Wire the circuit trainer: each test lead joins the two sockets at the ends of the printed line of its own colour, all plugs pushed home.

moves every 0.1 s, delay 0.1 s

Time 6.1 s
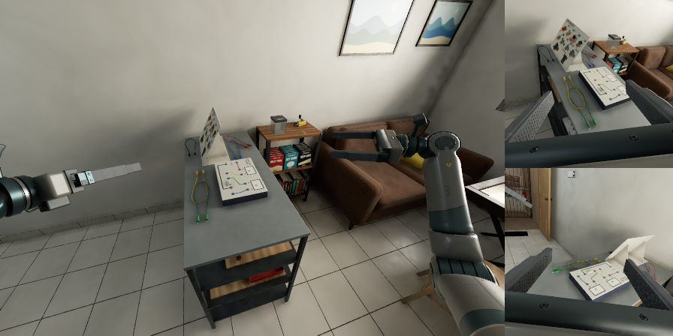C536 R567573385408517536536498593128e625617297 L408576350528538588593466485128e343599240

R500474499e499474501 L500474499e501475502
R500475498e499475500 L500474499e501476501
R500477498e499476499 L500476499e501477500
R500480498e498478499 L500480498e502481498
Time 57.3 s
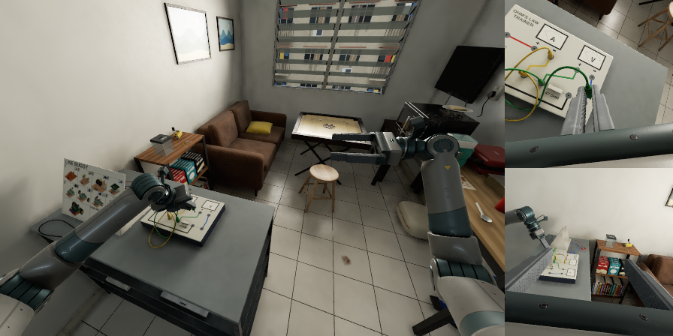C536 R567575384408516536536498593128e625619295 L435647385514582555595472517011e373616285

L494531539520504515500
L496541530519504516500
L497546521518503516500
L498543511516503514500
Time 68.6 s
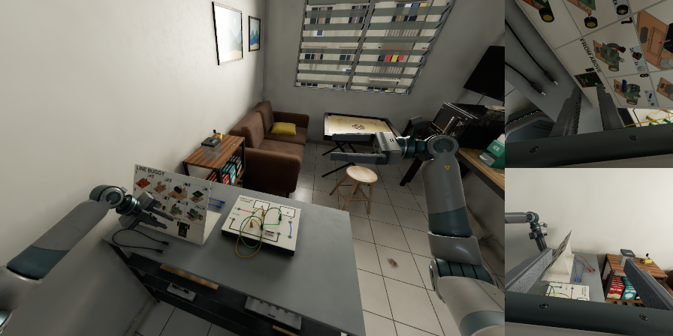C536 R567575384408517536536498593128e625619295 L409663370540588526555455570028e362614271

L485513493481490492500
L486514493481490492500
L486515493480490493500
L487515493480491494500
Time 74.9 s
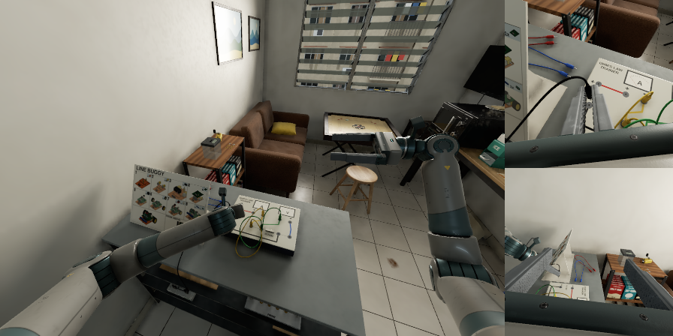C536 R567575384408516536536498593128e624619295 L476657387496563577598486517011e400623299

L502536505507503513500
L499522501504502508500
L498511499
hold
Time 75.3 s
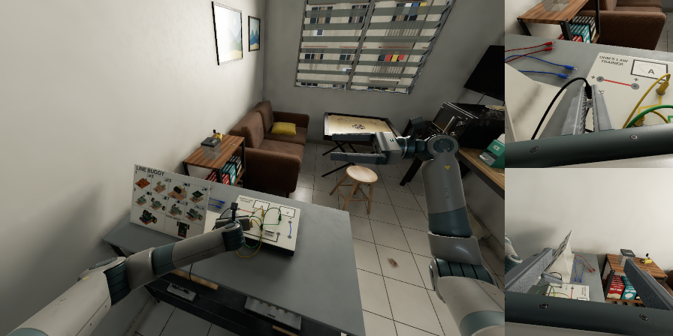C536 R566575384408516536536498593128e624619295 L477669390490556582599500513011e406628298

hold
hold
hold
hold
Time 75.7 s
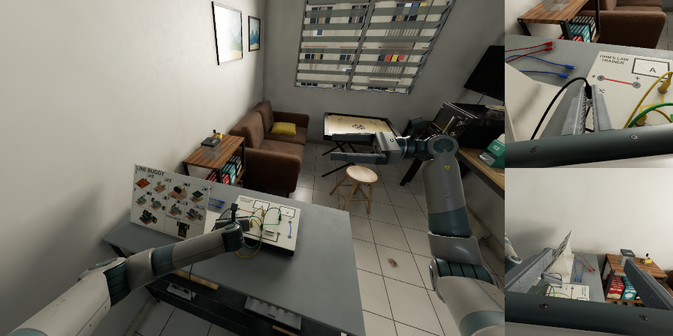C536 R566575384408516536536498593128e624619295 L477670390490556582599500513011e406628298

hold
hold
hold
L499502499
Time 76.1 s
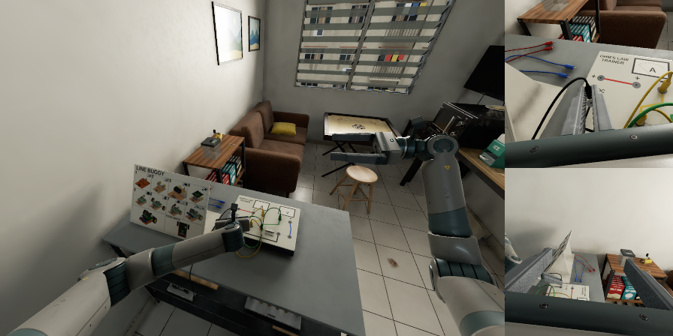C536 R566575384408516536536498593128e624619295 L477670390490556582599500513011e406628298

L499505499
L499507498
L499507498
L499507499
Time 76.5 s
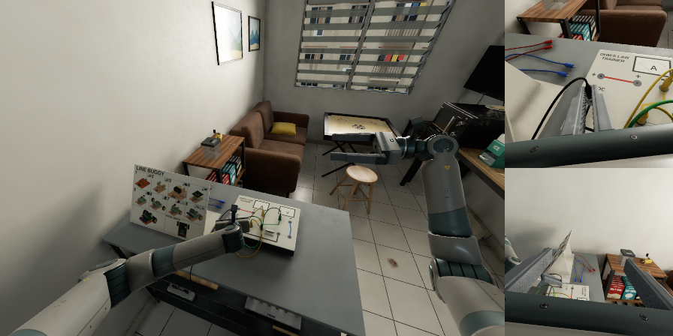C536 R566575384408516536536498593128e624619295 L476672390490556582599500513011e407629297

L499507499
hold
hold
hold
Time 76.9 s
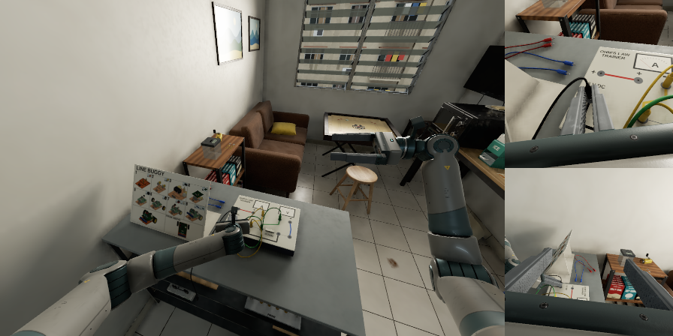C536 R566575384408516536536498593128e624619295 L476674390490555583599500513011e407630297

L499504499
L499507498
L499509498
L499510498
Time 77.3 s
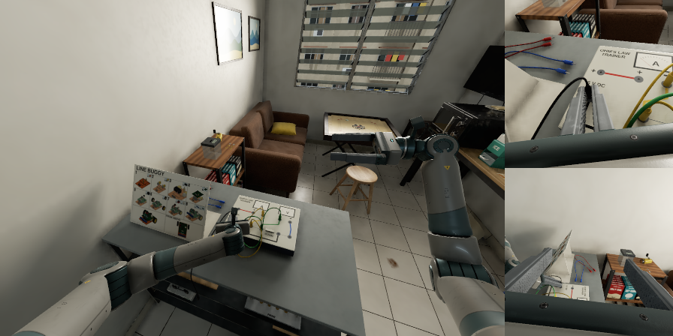C536 R566575384408516536536498593128e624619295 L476675390490555583599500513011e407630297

L499512498
L499513497
L499511497
hold
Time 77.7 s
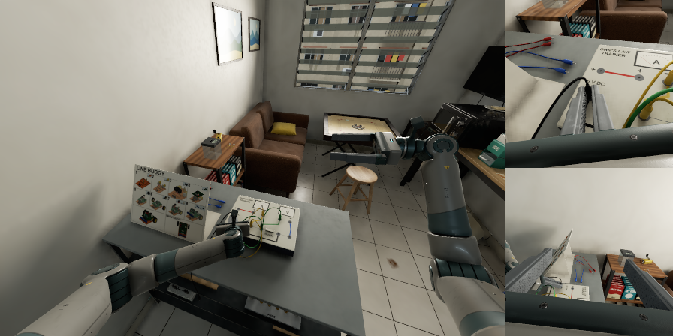C536 R566575385408516536536498593128e624620296 L476676391489553584599500513011e408631296

hold
L499505498498500500500
L499500499500499500513
L499499499
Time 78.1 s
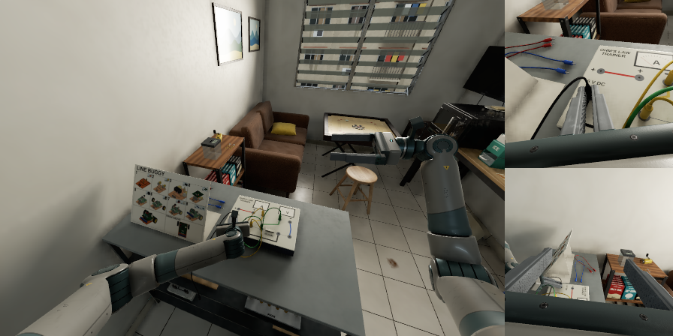C536 R566575385408516536536498593128e624620296 L476676391489553584599500513011e408631296

hold
hold
hold
hold
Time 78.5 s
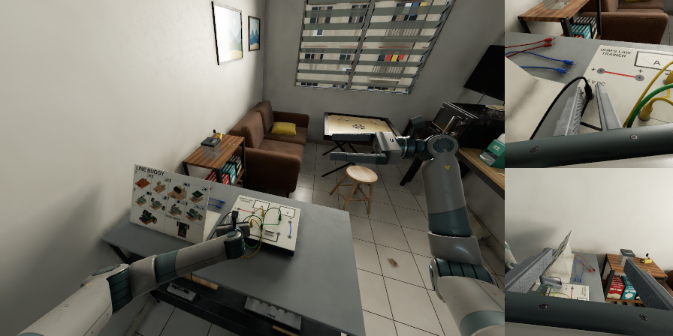C536 R566575384408516536536498593128e624619295 L476676390489553584599500514024e408631296

hold
hold
hold
hold
hold
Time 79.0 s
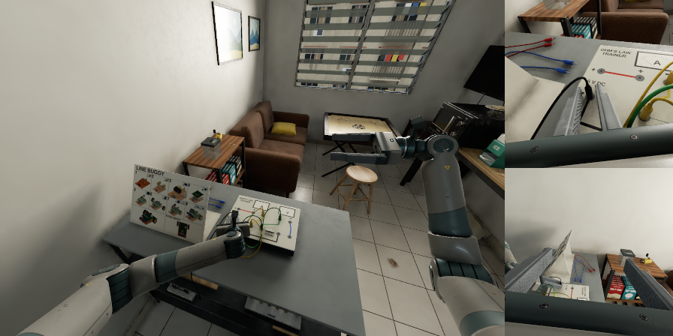C536 R566575384408516536536498593128e624619295 L476676390489553584599500514024e408631296

hold
L499489484500500500504
L498480470500501500500
L494475456498504500500
L488476450495507501500
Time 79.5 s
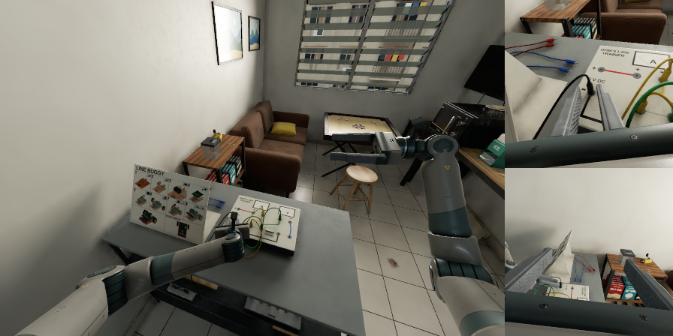C536 R566575384408516536536498593128e624619295 L476671382490554584599500512028e403631293

L481481446491511503500
L476487445489514503508
L472492445488516503500
L468496445487517503500
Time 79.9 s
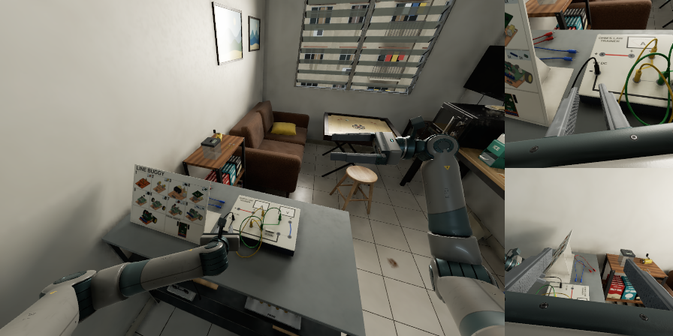C536 R566575384408516536536498593128e624619295 L470666366499561579600503499036e391628290

L465498447488518503500
L463499449488519503500
L460500454489519502500
L457501459489519501500
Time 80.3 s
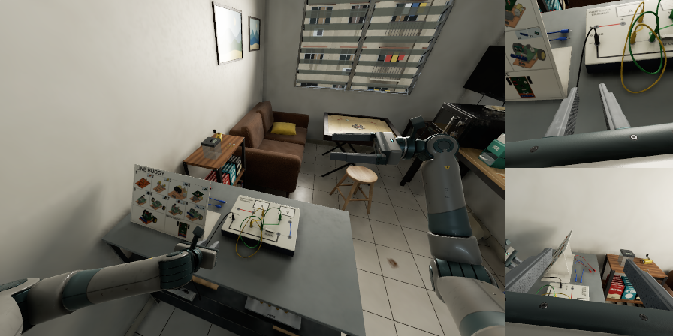C536 R567575384408516536536498593128e624619296 L458665348512572568597505477036e371617280

L456508467489520501500
L459516475490520501500
L472525486492517500500
L486529496494513499500
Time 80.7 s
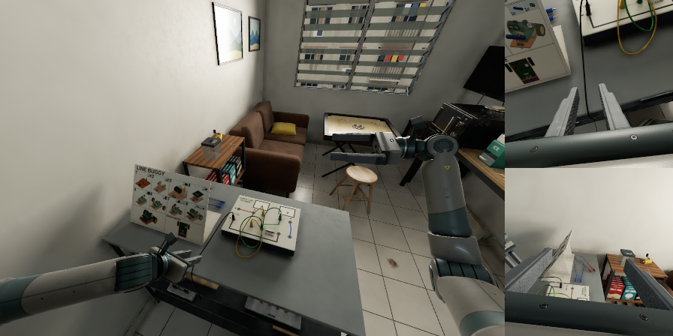C536 R567575384408516536536498593128e625620296 L444669337526580555589503454036e352601268

L496522500496508499500
L500511501
hold
hold
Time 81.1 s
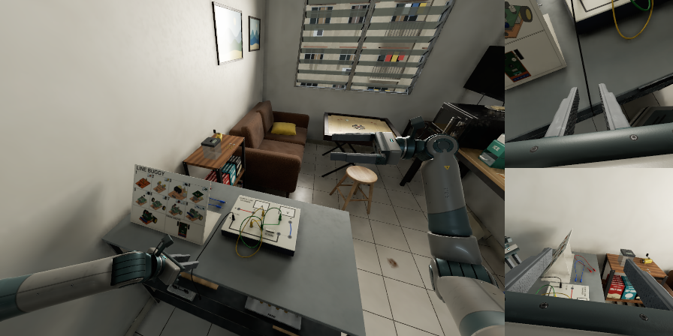C536 R567575384408516536536498593128e625619295 L442676337531582548584499446036e349597265

hold
hold
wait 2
L501500499
hold
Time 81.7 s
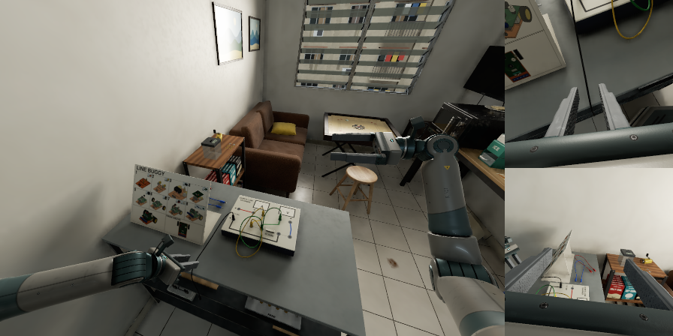C536 R567575384408516536536498593128e625619296 L442676337531582548584499446036e349597265

hold
hold
L498514502
L497527504500500501500
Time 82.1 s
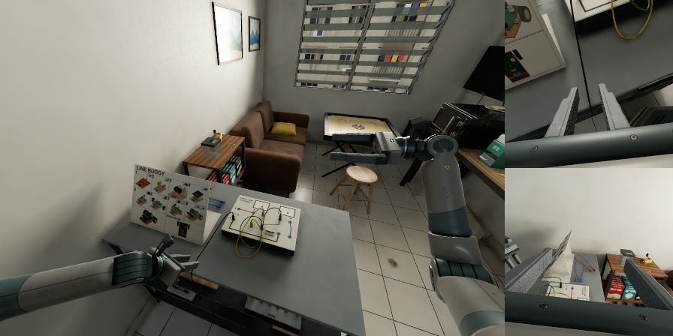C536 R567575384408516536536498593128e625619296 L443676337531582548584499446036e349598266

L497535503
L499532501
L500524499
L500516499
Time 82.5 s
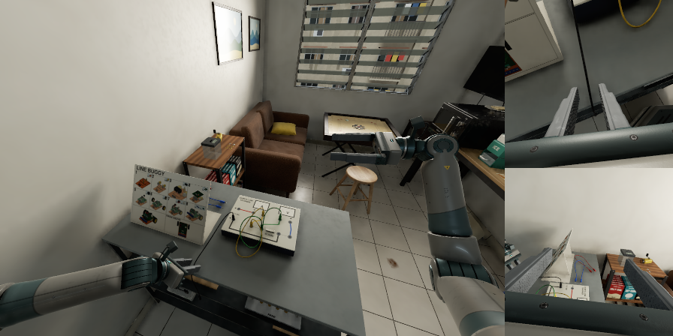C536 R567575384408517536536498593128e625619296 L442688339531582548584500446036e352603266

hold
hold
L500500499
L500500499500500500464
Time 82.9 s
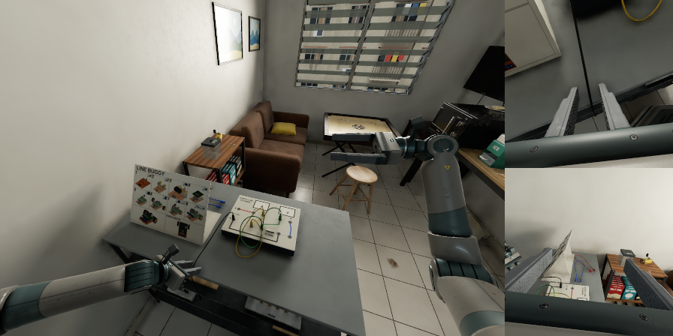C536 R567575384408516536536498593128e625619296 L442691339531582548584500446036e353604266

hold
hold
hold
hold
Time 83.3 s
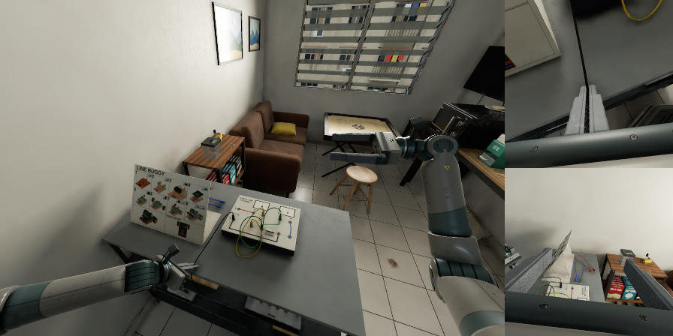C536 R567575384408516536536498593128e625619296 L442691339531582548584500446003e353605266

hold
L500488499
L501477498
L501468499499500500500
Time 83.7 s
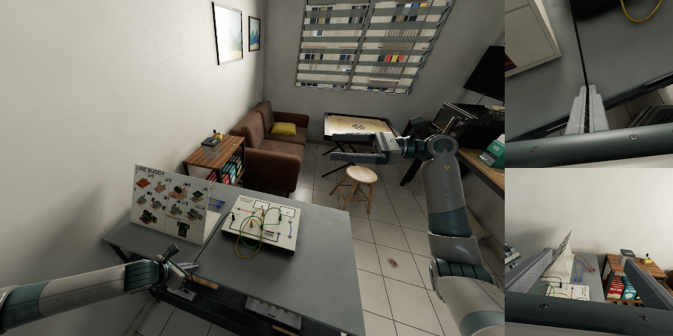C536 R567575384408516536536498593128e625619296 L442689339531582548584500446003e353604266

L501464499498501501500
L502460500498502501500
L503458501498503501500e495479509
L503455502498503501500
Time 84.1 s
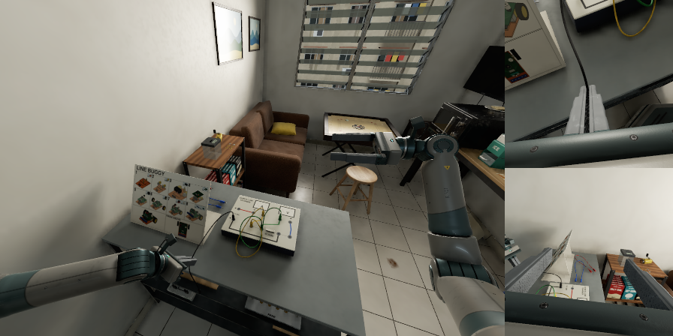C536 R567575384408516536536498593128e625619296 L443676339530583546584500445003e350598268

L503453503497504502500
L504450505497505502500
L506449507496506503500
L507449510496508503500
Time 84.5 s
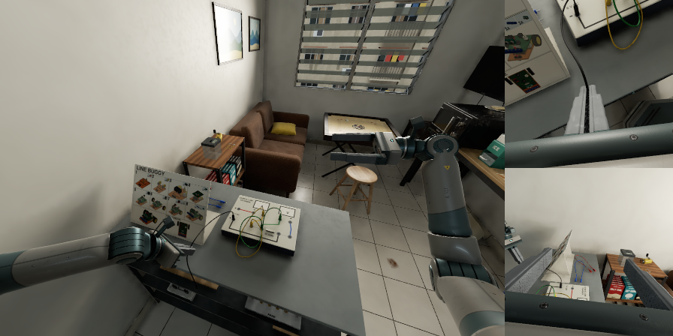C536 R567575384408516536536498593128e625619296 L444660340531585542581500441003e349589272

L509449513496509503500
L510452514496510503500
L512456515497511503500
L514462515498511502500
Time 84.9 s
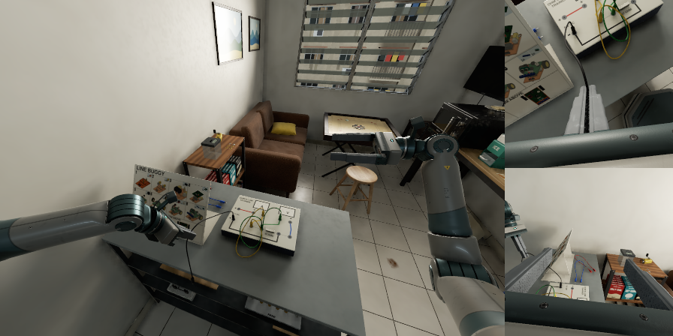C536 R567575384408516536536498593128e625619295 L447643345532588534574500433003e350578280

L516468515498512502500
L518473514498512502500
L521477514499512502500
L521481514499511501500
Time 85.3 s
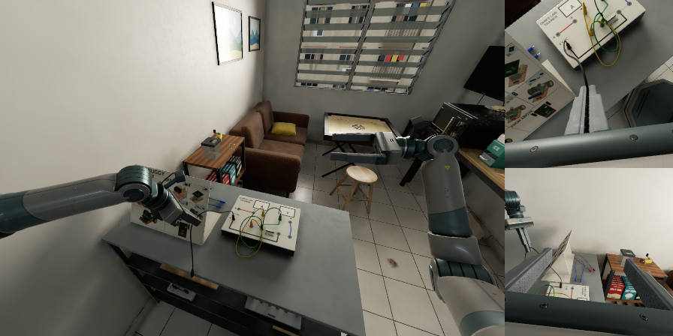C536 R567575384408516536536498593128e625619295 L453632351534590527563500423003e355571289

L520485512500510501500
L514489507500507500500
hold
hold
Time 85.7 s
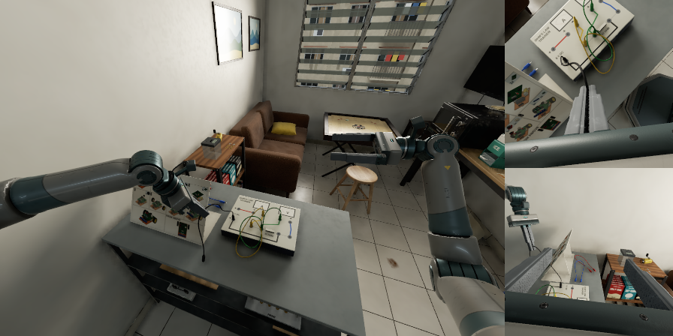C536 R567575384408516536536498593128e624619295 L459627354536591523554500416003e361568296

L499499499
hold
hold
L507507497500498500500
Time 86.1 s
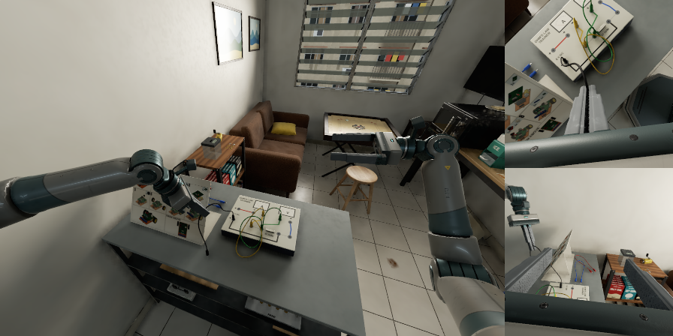C536 R567575384408516536536498593128e625619295 L459627355536591523554500416003e361568297

L514514495501497499500
L520520492502495498500
L522522491502494497500
L524524489502494497500
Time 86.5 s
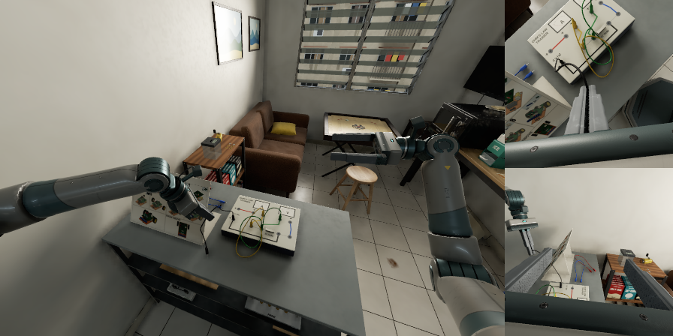C536 R567575384408516536536498593128e625619295 L464632353536590525558500418003e363571298

L526526488502494497500
L528528487502494497500
L528531487502493497500
L529533487503493498500
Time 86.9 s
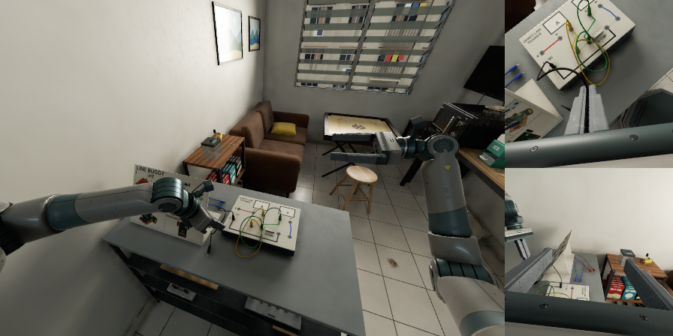C536 R567575384408516536536498593128e625619295 L475643349537588530564500423003e369581301

L528534487503493498500
L528536486503493498500
L527537486502494497500
L527537486502494497500
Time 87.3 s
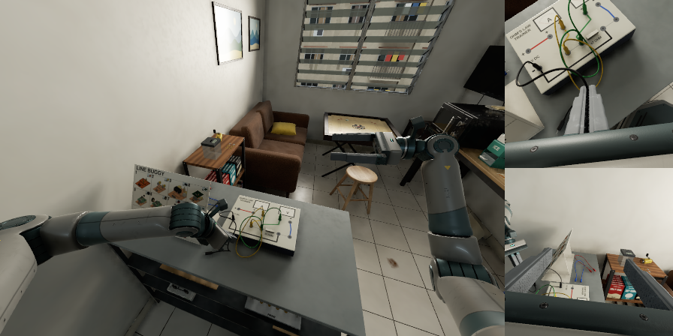C536 R567575384408516536536498593128e624619295 L483654345536586536570500429003e375591303

L526538486502494498500
L525538485503495498500
L523537486503495498500
L521536487502496498500
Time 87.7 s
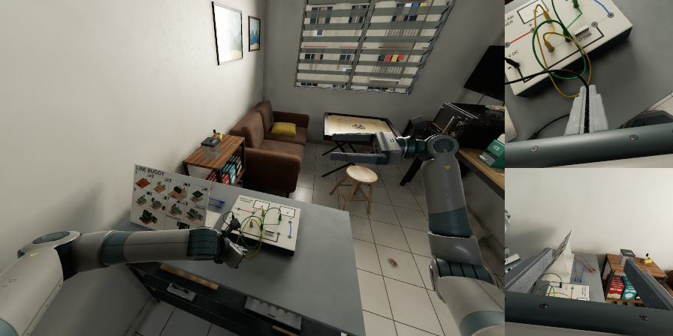C536 R567575384408516536536498593128e624619295 L494669340536584541575500434003e386609302

L519535488502496499500
L518532488502496499500
L516530489
L514528490501497499500
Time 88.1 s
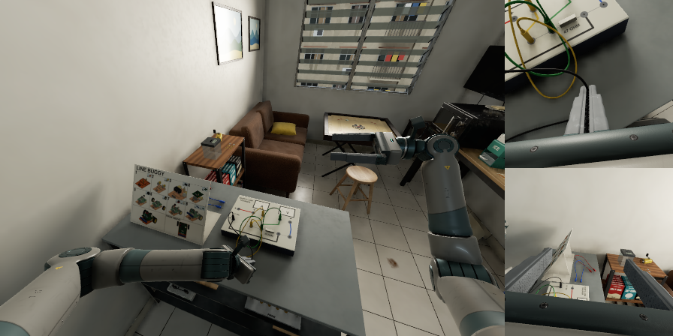C536 R567575384408516536536498593128e624619295 L500680337535583544578500437003e391617299

L512524491501498499525
L508516494
hold
hold
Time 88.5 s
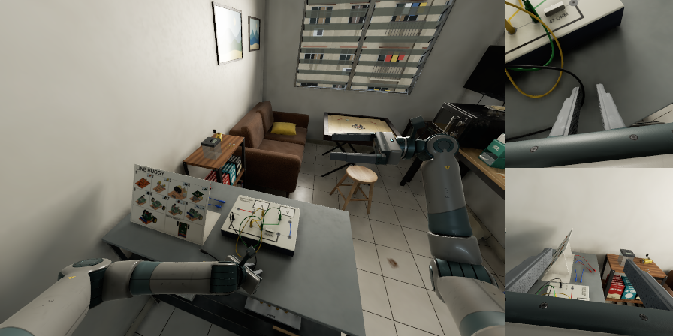C536 R567575384408516536536498593128e624619295 L504688335535582545579500439028e396624296

hold
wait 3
L498499499
hold
hold
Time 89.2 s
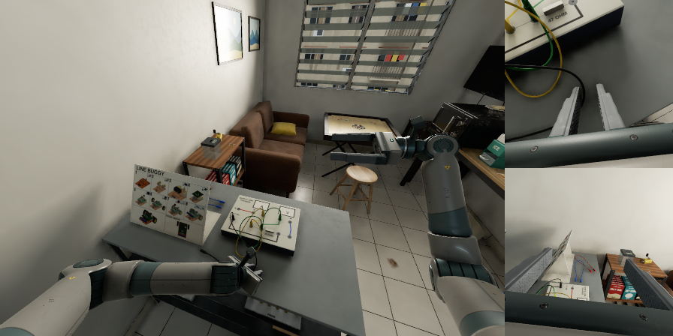C536 R567575384408516536536498593128e624619295 L504688335535582545579500439028e396625296

hold
hold
R487506494499500498494 L495487492
R474513490498500495464 L490474486
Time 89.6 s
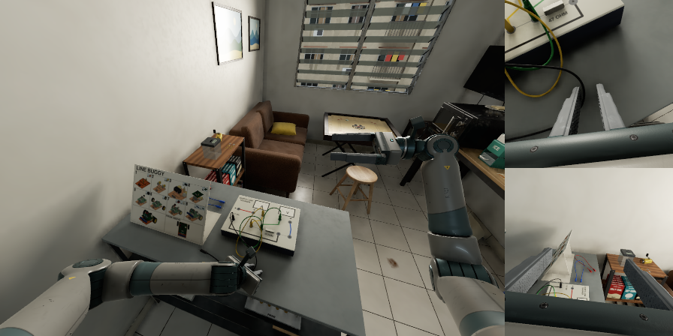C536 R566575384408516536536498593126e624619295 L504688335535582545579500439028e396625296

R460521486497500492500 L487460483500499500500e486489501
R453524483496501490469 L484453484500498500500e487486504
R448529481495501489500 L481449490500497500500
R446531480495501489469 L476448498500497500500
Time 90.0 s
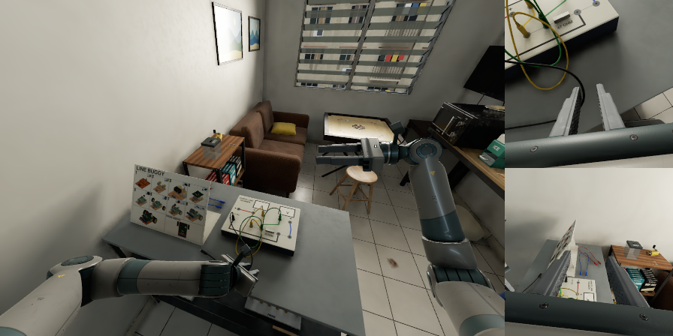C536 R553583380411527536537499593062e623622294 L499675330534582546580500440028e392622296

R445532481495500489500e486509505 L468452507500496500500
R444532480495500489494e482509509 L461457514500496500500
R443531480495500489500e479509512 L456461521500496500500
R443531479495501489500e477508514 L453463526500496500500
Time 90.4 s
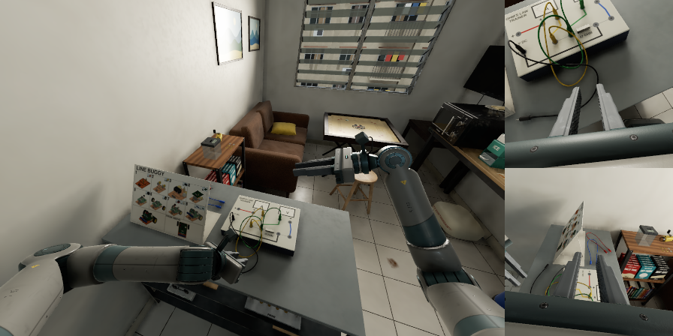C536 R531596373416542534538500593028e618626295 L486657333532582547583500444028e380608298

R443531479495501489500e473507516 L452465529500496500500
R443532479495501489500e468507518 L451466530500496500500
R443532480495500489500e464508520 L449467527500496500500
R444532480495500489500e459508521 L447467521500496500500
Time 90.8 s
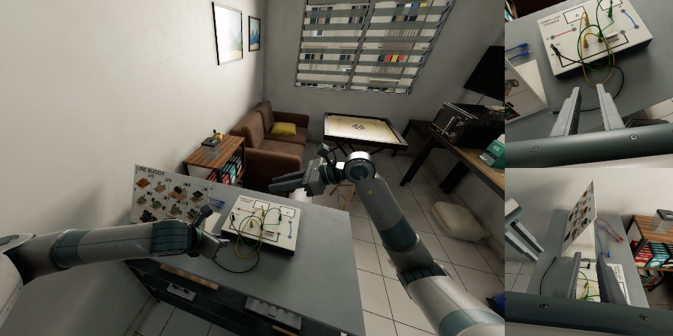C536 R512608366423555532539500592028e608629301 L469645344530582549586500448028e366594293

R444532480495501488500 L446467515500496500500
R444531479495501488500 L446466510500496500500
R444531479496501488500 L447466506500496500500
R445532480496501489500 L448467503500496500500
